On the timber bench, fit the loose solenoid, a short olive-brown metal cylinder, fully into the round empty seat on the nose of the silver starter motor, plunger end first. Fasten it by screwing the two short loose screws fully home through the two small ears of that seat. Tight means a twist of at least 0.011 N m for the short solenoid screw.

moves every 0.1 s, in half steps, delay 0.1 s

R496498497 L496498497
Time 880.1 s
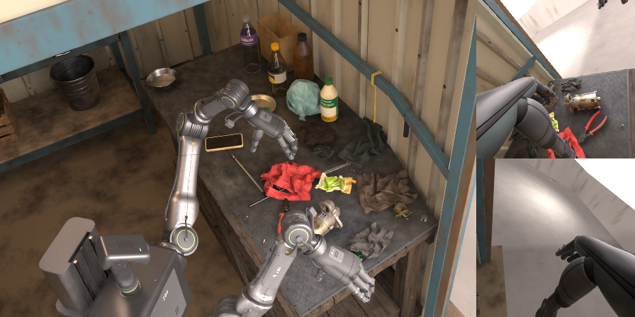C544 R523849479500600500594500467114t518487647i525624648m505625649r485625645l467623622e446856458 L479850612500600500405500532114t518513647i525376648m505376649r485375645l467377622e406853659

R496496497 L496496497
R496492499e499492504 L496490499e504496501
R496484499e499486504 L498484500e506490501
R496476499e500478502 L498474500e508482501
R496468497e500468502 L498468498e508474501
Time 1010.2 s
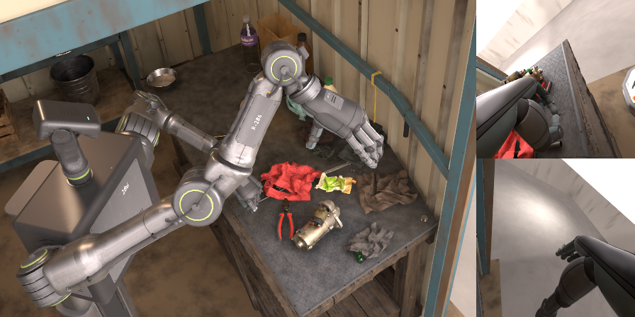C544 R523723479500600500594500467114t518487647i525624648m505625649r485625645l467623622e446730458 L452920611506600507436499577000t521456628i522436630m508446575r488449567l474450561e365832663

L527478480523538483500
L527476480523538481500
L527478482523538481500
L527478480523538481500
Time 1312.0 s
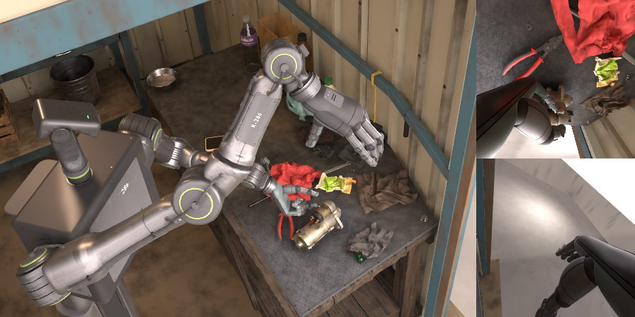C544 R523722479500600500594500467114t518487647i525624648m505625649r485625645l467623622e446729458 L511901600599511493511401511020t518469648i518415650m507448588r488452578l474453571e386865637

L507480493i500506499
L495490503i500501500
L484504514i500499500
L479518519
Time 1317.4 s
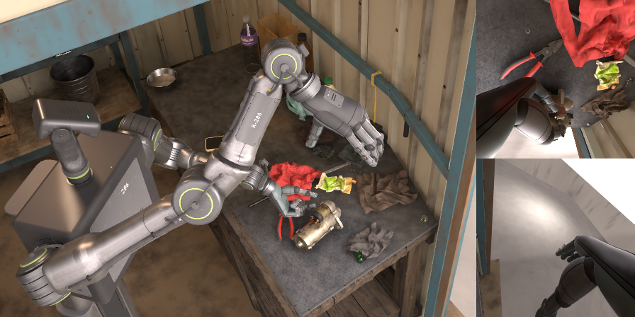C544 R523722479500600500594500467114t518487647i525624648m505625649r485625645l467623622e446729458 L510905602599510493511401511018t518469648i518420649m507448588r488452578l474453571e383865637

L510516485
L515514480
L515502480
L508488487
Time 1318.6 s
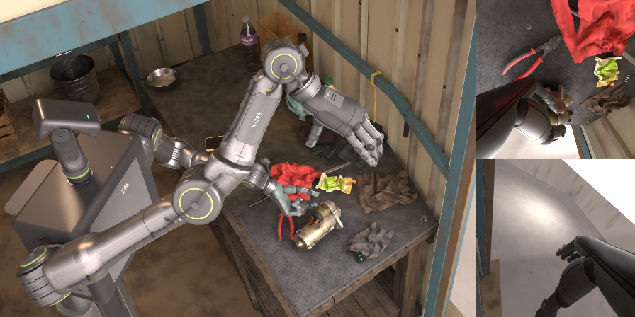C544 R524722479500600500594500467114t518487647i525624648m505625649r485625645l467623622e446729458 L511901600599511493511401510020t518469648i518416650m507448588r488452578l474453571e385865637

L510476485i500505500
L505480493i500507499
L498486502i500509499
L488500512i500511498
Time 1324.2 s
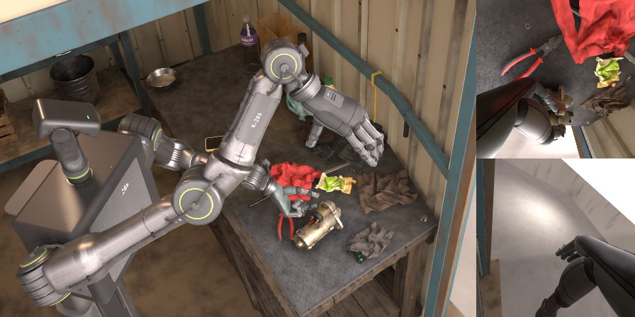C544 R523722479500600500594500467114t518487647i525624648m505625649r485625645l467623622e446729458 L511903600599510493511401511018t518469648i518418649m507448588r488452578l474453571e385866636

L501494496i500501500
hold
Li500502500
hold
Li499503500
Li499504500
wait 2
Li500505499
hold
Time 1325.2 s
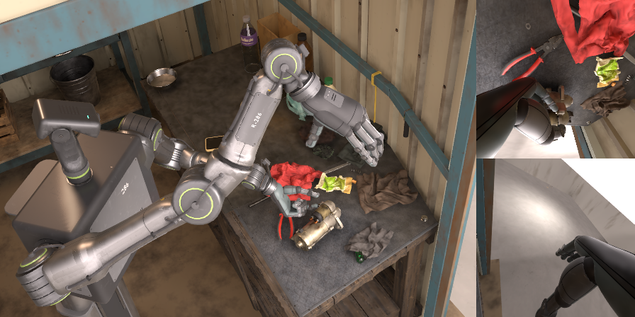C544 R524722479500600500594500467114t518487647i525624648m505625649r485625645l467623622e446729458 L512903600599510493511401510018t518469648i517418650m507448588r488452578l474453571e385866636

L500492498
Li501505499
L500490498
L500490498i501507499
hold
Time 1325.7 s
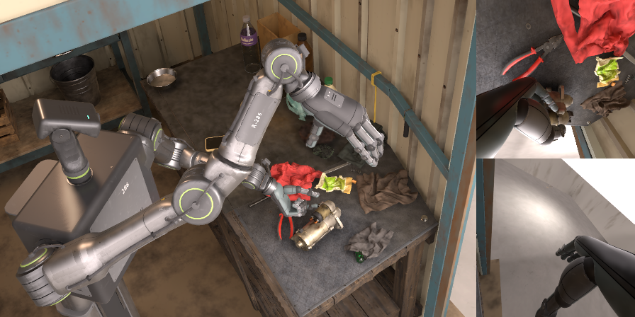C544 R524722479500600500594500467114t518487647i525624648m505625649r485625645l467623622e446729458 L512903600599511493511401510019t518469648i518416650m507448588r488452578l474453571e385866637

Li501508498
Li501509498
Li501510498
Li501511498
hold
Li501512497
hold
Li501513497
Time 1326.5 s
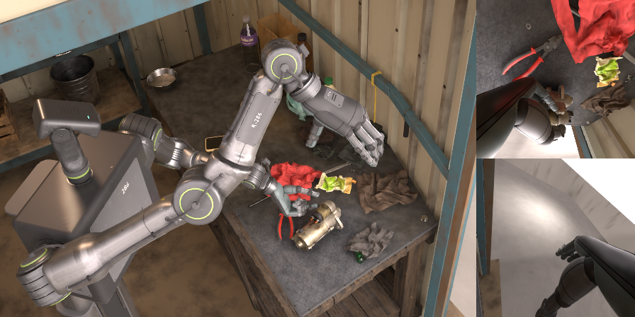C544 R524722479500600500594500467114t518487647i525624648m505625649r485625645l467623622e446729458 L512902600599511493512401511019t518469648i517417649m507448588r488452578l474453571e385866637

hold
Li502513497
L498490500
L496490501i502514497
L493490505
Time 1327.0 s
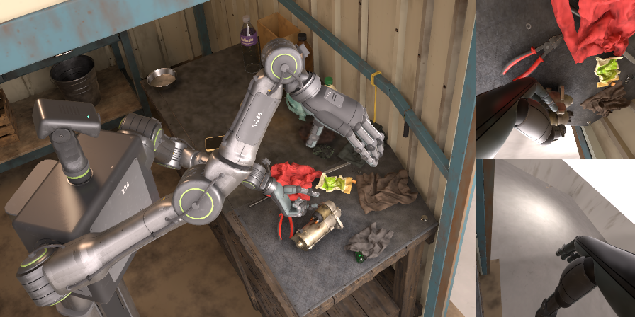C544 R524722479500600500594500467114t518487647i525624648m505625649r485625645l467623622e446729458 L512902600599510492511401511015t518469648i519425648m507448588r488452578l474453571e385865637

L489502508i499495502
L489512508i499490502
L491524505i499490502
L501530496
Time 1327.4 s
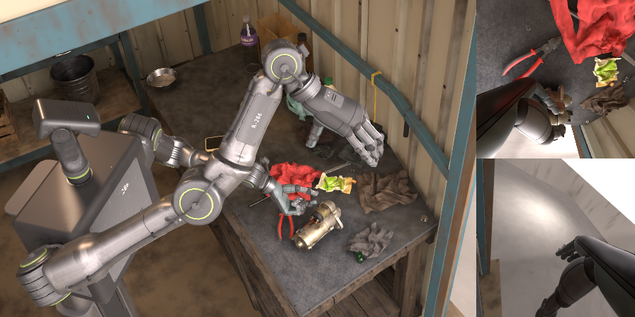C544 R524722479500600500594500467114t518487647i525624648m505625649r485625645l467623622e446729458 L511903602599510492511401511016t518469648i519423648m507448588r488452578l474453571e384865638

L508528487
L515516480
L513502480
L508488487
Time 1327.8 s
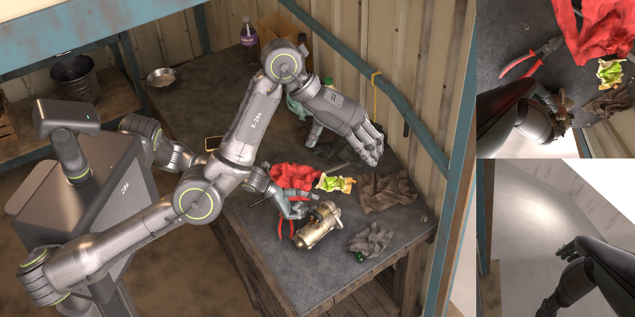C544 R524722479500600500594500467114t518487647i525624648m505625649r485625645l467623622e446729458 L512907600599510493510401511017t518469648i518420649m507448588r488452578l474453571e385868633

L498480498
L491476507
L486478510
L489478508
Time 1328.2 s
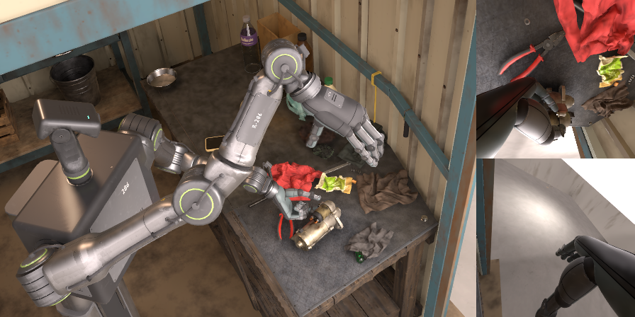C544 R524722479500600500594500467114t518487647i525624648m505625649r485625645l467623622e446729458 L512905600599510493511401511018t518469648i518418649m507448588r488452578l474453571e385867635

L493478503
L500478498i499501500
L505476491i499503500
L510474487
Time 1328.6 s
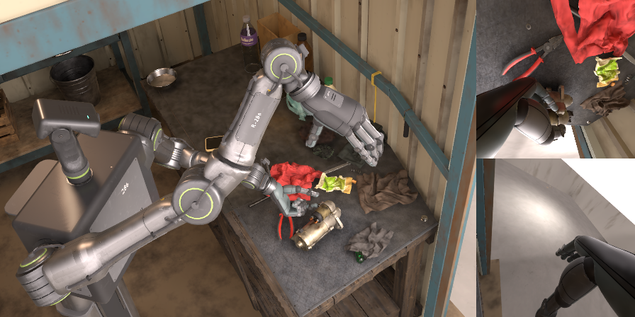C544 R523722479500600500594500467114t518487647i525624648m505625649r485625645l467623622e446729458 L511902600599511493511401510020t518469648i518415650m507448588r488452578l474453571e385865637

L512476486i500507499
L507480493i501508499
L500486502
L488500512i501505499
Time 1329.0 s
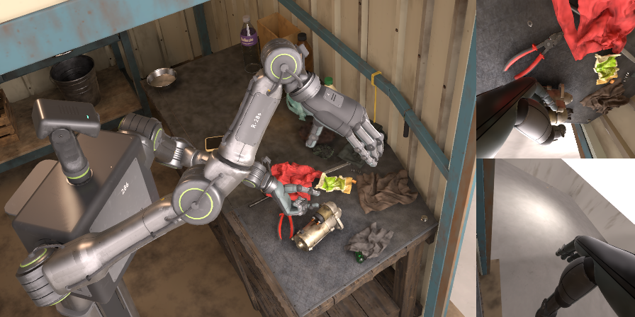C544 R523722479500600500594500467114t518487647i525624648m505625649r485625645l467623622e446729458 L513899599599510492511401511018t518469648i518420649m507448588r488452578l474453571e387865638

L479518519i500499500
L481532515i500498500
L487538508i500498500
L499538496
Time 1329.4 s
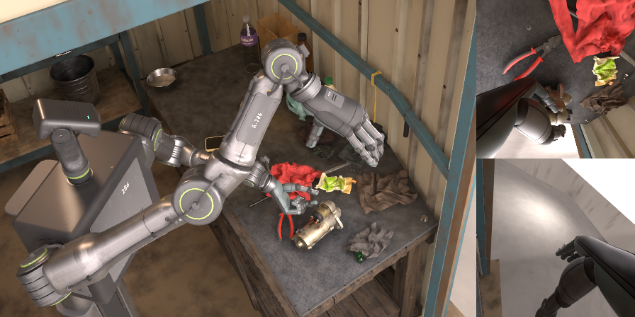C544 R523722479500600500594500467114t518487647i525624648m505625649r485625645l467623622e446729458 L511902601599510492511401511017t518469648i518421649m507448588r488452578l474453571e384865638

L508532487
L515518480
L515504482
L506488489
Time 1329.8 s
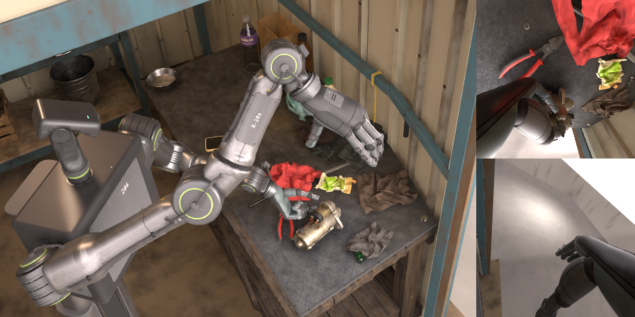C544 R524722479500600500594500467114t518487647i525624648m505625649r485625645l467623622e446729458 L512907600599510493510401511017t518469648i518420649m507448588r488452578l474453571e385868633

L498478498
L491476507
L486478510
L489480506
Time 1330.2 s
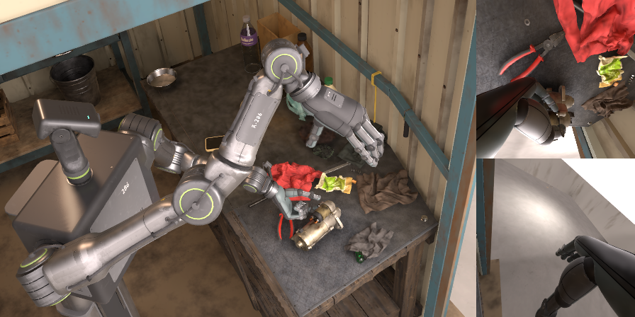C544 R523722479500600500594500467114t518487647i525624648m505625649r485625645l467623622e446729458 L512905600599510493511401511018t518469648i518418649m507448588r488452578l474453571e385867635

L493478503
L501478496
L505474493
L510474487
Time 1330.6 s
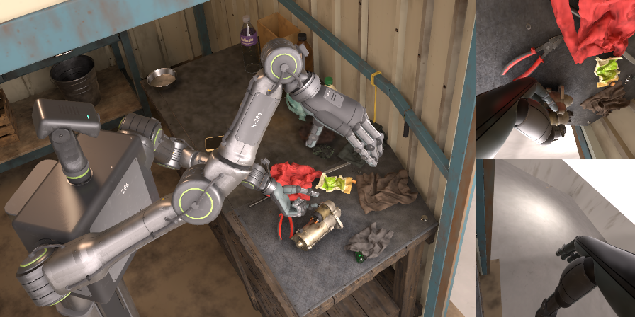C544 R524722479500600500594500467114t518487647i525624648m505625649r485625645l467623622e446729458 L511902600599511493511401510020t518469648i518415650m507448588r488452578l474453571e385865637

L512476486i500507499
L505480493i500510499
L498484502i500512498
L488502512i500506499
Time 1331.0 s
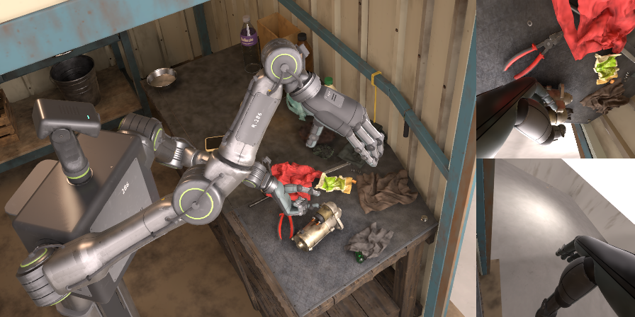C544 R523722479500600500594500467114t518487647i525624648m505625649r485625645l467623622e446729458 L513899599599510492511401511018t518469648i518420649m507448588r488452578l474453571e387865638

L481518519i500499500
L481532515i500497501
L487538508
L497538495
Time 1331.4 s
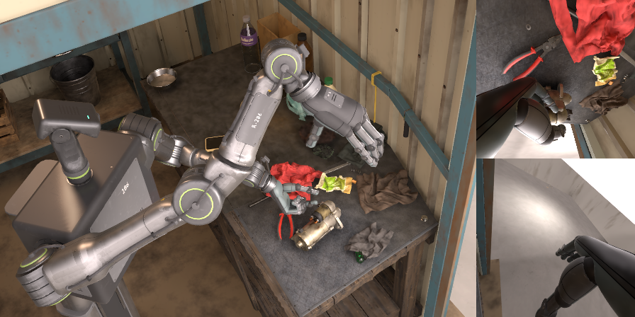C544 R524722479500600500594500467114t518487647i525624648m505625649r485625645l467623622e446729458 L511902601599510492511401511017t518469648i518420649m507448588r488452578l474453571e384865638

L508532487
L515518480
L515504482
L508488489
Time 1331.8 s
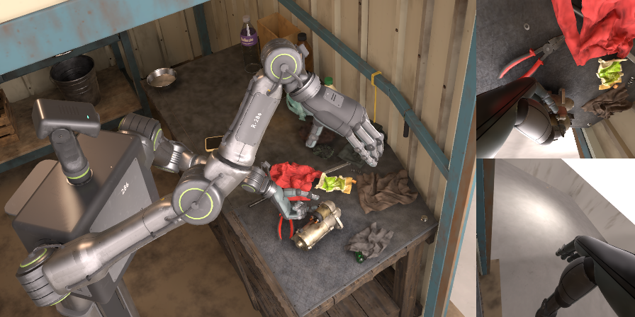C544 R524722479500600500594500467114t518487647i525624648m505625649r485625645l467623622e446729458 L512907600599510492510401511017t518469648i518420650m507448588r488452578l474453571e385868633

L498478498
L491476505
L486478510
L489478508i500501499
